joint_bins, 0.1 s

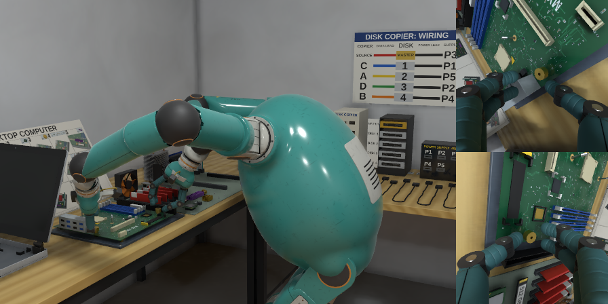R joints 127 7 -85 107 -119 93 -62, 366 180 51, 57 10 -82, 80 16 58, 22, tips 0 -20 145, 12 19 147, -12 19 147. L joints 110 119 -105 112 -41 40 113, 455 393 56, 38 -52 -76, -45 62 -65, 34, tips 0 26 145, 12 -25 146, -12 -25 146. Torso joints 377. Base. Camera -416 1470 500, 39 -90 -19, -92 -40 -1

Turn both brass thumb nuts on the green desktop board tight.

127 133 133 124 138 123 111 33 128 130 127 128 126 127 128 127 127 127 128 141 131 108 140 145 62 128 127 128 128 130 128 128 130 128 128 128 128 128
